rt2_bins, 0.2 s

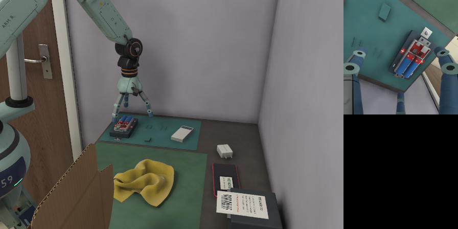R 205 443 70, -1 0 -100, -96 -28 1, 142, tips 0 -80 147, 70 40 147, -70 41 147. Base. Camera 795 -449 556, -38 82 -42, 90 43 2

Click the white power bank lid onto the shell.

0 128 128 128 128 128 128 0 128 128 128 128 128 128 128 128 128 128 128 128
